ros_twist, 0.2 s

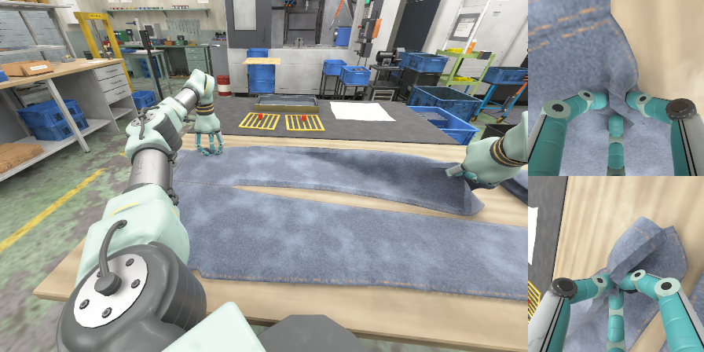R 748 102 106, 63 30 -72, -65 -31 -70, 4, tips 0 -10 144, 9 5 142, -9 5 143. L 361 752 15, 0 0 -100, 51 86 0, 25, tips 0 22 146, 17 -10 145, -17 -10 145. Base. Head 52 36. Camera 79 71 408, 50 64 -58, 78 -62 0

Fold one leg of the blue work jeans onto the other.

right_twist: {linear: {x: 0.000, y: 0.000, z: 0.000}, angular: {x: 0.00, y: 0.00, z: 0.00}}
right_gripper: {position: 0.011}
right_thumb: {thumb_x: 0.000, thumb_y: 0.000, thumb_z: 0.000}
right_index: {index_x: 0.000, index_y: 0.000, index_z: 0.000}
right_middle: {middle_x: 0.000, middle_y: 0.000, middle_z: 0.000}
left_twist: {linear: {x: 0.000, y: 0.000, z: 0.000}, angular: {x: 0.00, y: 0.00, z: 0.00}}
left_gripper: {position: 0.017}
left_thumb: {thumb_x: 0.000, thumb_y: -0.057, thumb_z: -0.015}
left_index: {index_x: -0.061, index_y: 0.035, index_z: -0.021}
left_middle: {middle_x: 0.058, middle_y: 0.031, middle_z: -0.021}
cmd_vel: {linear: {x: 0.000, y: 0.000}, angular: {z: 0.00}}
head: {pan: 0.00, tilt: 0.00}
